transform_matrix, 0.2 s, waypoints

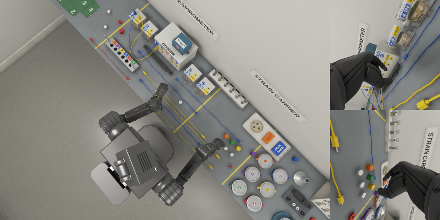R 454 -301 141, 20 -66 -73, 94 35 -6, 13, tips 12 21 104, 12 57 105, 5 36 63, -8 34 56, -18 33 50. L 445 261 112, 31 47 -83, -94 -1 -35, 12, tips 13 -22 104, 13 -57 105, 5 -36 62, -9 -34 55, -18 -33 50. Base. Camera 221 -8 1428, 9 10 -99, 75 -67 0
right matrix: -0.290 0.936 0.198 0.454 0.671 0.346 -0.655 -0.301 -0.682 -0.057 -0.729 0.141; gripper: 0.013; thumb: 0.012 0.021 0.104; index: 0.012 0.057 0.105; middle: 0.005 0.036 0.063; ring: -0.008 0.034 0.056; little: -0.018 0.033 0.050
left matrix: 0.179 -0.935 0.306 0.445 -0.880 -0.013 0.475 0.261 -0.440 -0.354 -0.825 0.112; gripper: 0.012; thumb: 0.013 -0.022 0.104; index: 0.013 -0.057 0.105; middle: 0.005 -0.036 0.062; ring: -0.009 -0.034 0.055; little: -0.018 -0.033 0.050
base: 0.000 0.000 0.000

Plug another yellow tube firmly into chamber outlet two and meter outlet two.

right matrix: -0.077 0.996 0.053 0.426 0.674 0.091 -0.733 -0.349 -0.735 -0.020 -0.678 0.086; gripper: 0.012; ring: -0.008 0.034 0.055
left matrix: 0.076 -0.995 0.071 0.412 -0.728 -0.007 0.685 0.269 -0.681 -0.104 -0.725 0.075; gripper: 0.013; index: 0.013 -0.058 0.105; middle: 0.005 -0.037 0.062; little: -0.017 -0.033 0.049
base: 0.000 0.001 0.000
